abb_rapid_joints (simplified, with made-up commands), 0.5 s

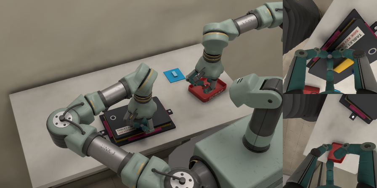R joints 122 38 -103 125 -96 99 -119, 371 -148 120, 0 0 -100, 99 -16 0, 9, tips 0 0 147, 17 9 108, -16 10 108. L joints 92 30 -82 120 -125 120 110, 402 99 38, 0 0 -100, 50 87 0, 12, tips 0 14 132, 12 -7 131, -12 -7 132. Torso joints 251. Base. Camera -311 568 1081, 58 -38 -72, -53 -85 1
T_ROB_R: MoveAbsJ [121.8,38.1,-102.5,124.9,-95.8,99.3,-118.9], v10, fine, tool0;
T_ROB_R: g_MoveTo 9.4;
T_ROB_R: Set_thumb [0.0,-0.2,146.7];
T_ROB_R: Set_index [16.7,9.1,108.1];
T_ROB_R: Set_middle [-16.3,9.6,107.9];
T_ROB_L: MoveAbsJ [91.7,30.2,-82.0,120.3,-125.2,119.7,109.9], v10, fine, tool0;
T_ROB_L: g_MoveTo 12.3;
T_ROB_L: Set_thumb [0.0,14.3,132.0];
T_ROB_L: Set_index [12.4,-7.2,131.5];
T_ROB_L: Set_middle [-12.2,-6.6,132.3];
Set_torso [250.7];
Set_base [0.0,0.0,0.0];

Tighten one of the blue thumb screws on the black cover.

T_ROB_R: g_MoveTo 9.5;
T_ROB_R: Set_thumb [0.0,-0.6,146.9];
T_ROB_R: Set_index [16.0,9.1,108.1];
T_ROB_R: Set_middle [-16.3,9.7,107.8];
T_ROB_L: MoveAbsJ [95.9,30.4,-87.4,120.3,-120.0,113.1,74.4], v50, fine, tool0;
T_ROB_L: g_MoveTo 8.0;
T_ROB_L: Set_thumb [0.0,-5.5,115.6];
T_ROB_L: Set_index [-12.9,7.4,106.2];
T_ROB_L: Set_middle [13.8,7.5,105.0];
